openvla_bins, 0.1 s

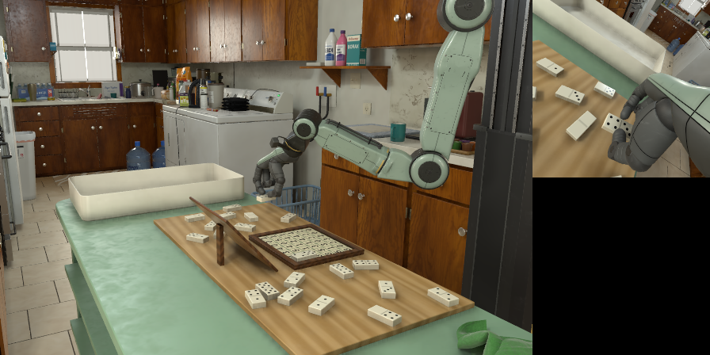R 2 58 1447, -11 98 13, -56 -17 81, 10, tips 22 35 129, 24 75 131, 8 52 77, -14 51 69. Camera 446, 0 -98 -22

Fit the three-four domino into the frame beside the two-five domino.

130 130 115 129 113 125 0 128 128 128 128 128 128 128 129 128 128 129 127
